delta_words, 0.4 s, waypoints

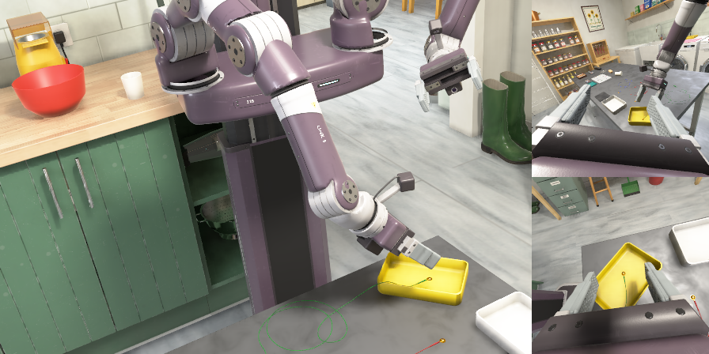R 179 673 905, 63 73 27, 39 0 -92, 77. L 292 473 1117, -18 7 -98, -90 40 19, 94. Camera 761, -7 48 88, 99 14 0

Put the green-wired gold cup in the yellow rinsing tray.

R left 22 up 44 near 10 tipaway 1 open 17 L right 0 tipaway 0
